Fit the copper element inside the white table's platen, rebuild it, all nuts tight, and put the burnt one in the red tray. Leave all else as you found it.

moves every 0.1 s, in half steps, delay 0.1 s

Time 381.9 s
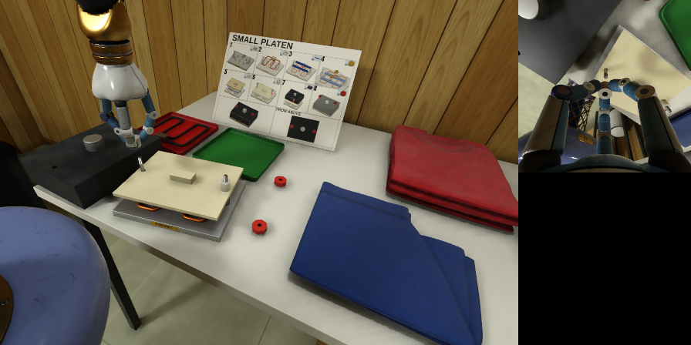C537 R443571366500600500597500476015t500485646i513507646m486508646e429448312

R501534502501500497500
R501526502
R500518500
hold
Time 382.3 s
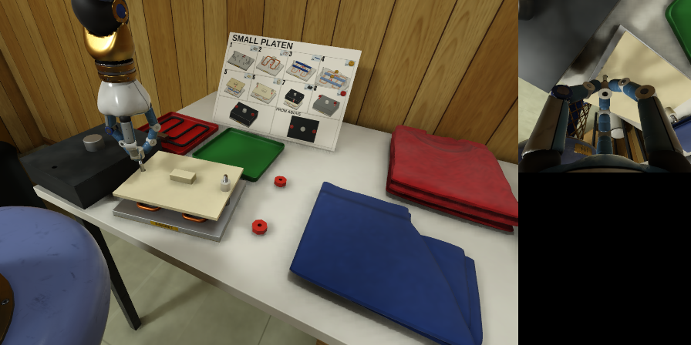C537 R443578366501600500597499476015t500485646i513507646m486508646e428451317

R500502500
hold
R500500500
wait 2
R500514500501500502500
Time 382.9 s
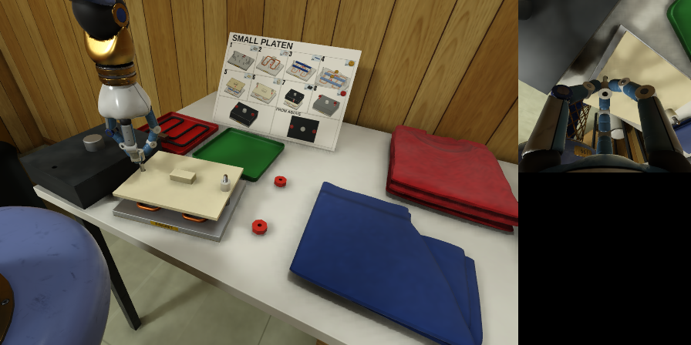C537 R443579366501600500597499476015t500485646i513507646m486508646e428452318

R500530500
R501536502
R500534500
R500520500
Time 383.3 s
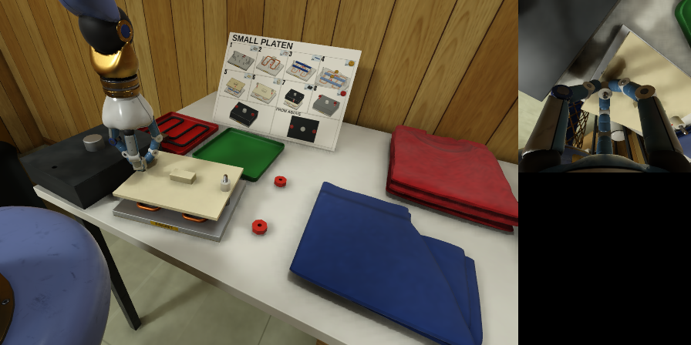C537 R443585366500600500597500476015t500485646i513508646m485508646e429454321

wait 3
Rt500503499i495498498m505497498
Rt500499500i499500500m501500500
Ri501500500m499500500
Rt500498500i502501500m499501500
R500500500t500498500m498501500
Rt500497500i502502500m498501500
Rt500492500i507504500m493504500
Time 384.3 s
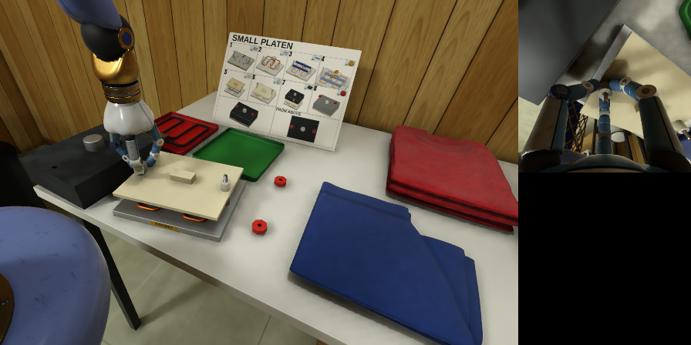C537 R443587366500600500597500476020t500483646i515508646m484509647e430456323

Rm495503500
Rt500494500
hold
Ri501501500
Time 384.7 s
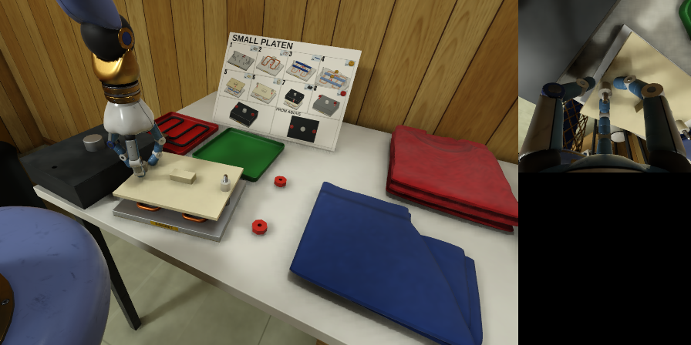C537 R443587366500600500597500476034t500474646i522512646m478512647e430456323

hold
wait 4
R500476500t500494500i506503500m494503500
R496454502500496500500t500491500i508505500m492505500
R480442510500474500500
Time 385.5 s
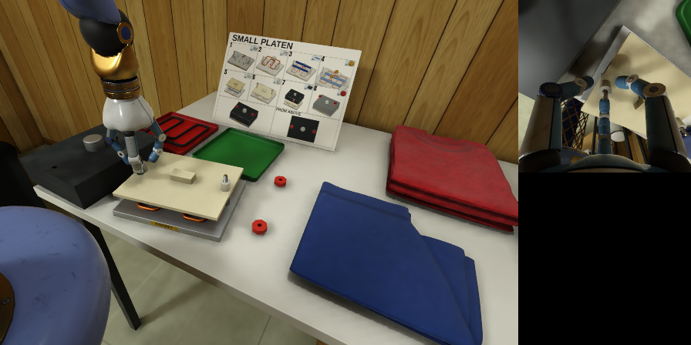C537 R443583367500600500597500477041t500471646i524514646m476514647e429455322

R460444523500446500500
R436464538499424498500i502501500
R419486549499410498500
R411498553500404500500
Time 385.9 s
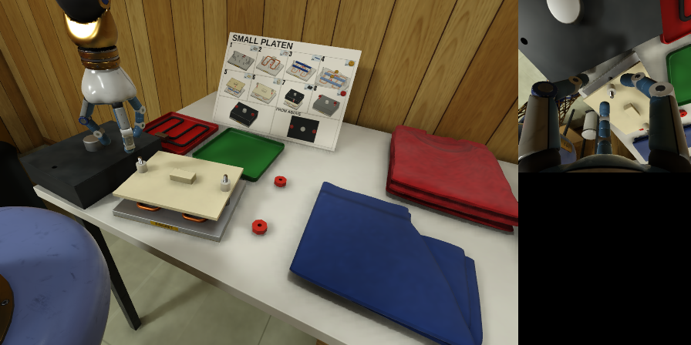C537 R432574372501600500598499520053t500465646i530518646m470517647e427451316

R411502551500404500500
R418506547500412500500
R431512541500424500500
R455520526501446502500e503526528
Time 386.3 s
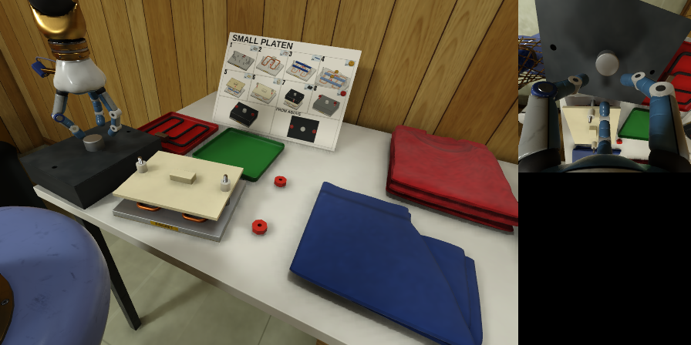C537 R413575384501600500558500582054t500465646i530518646m470517647e423458324

R480524513501468502500
R494518505501486502500
R498508501501496502500
hold
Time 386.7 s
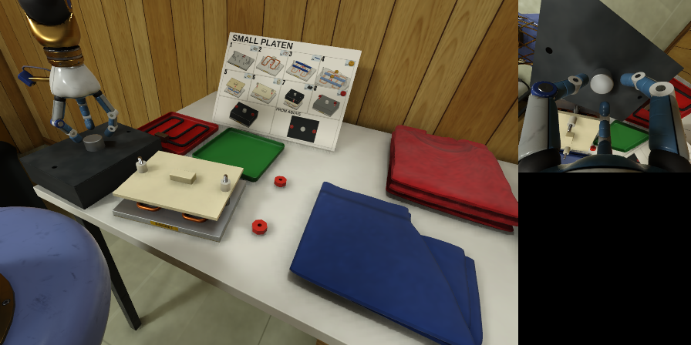C537 R410579386500600500544500590054t500465646i530518646m470517647e424461327

hold
R500500500500500500500
hold
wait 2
R500512496500502500500
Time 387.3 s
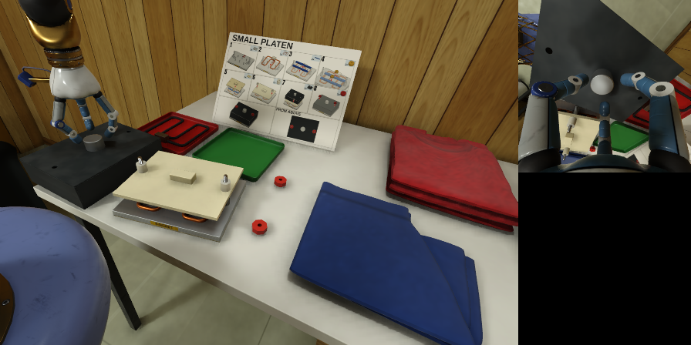C537 R410579386500600500544500590054t500465646i530518646m470517647e424461328

R499524494
R500528496500502500500
R501524497
R499514498
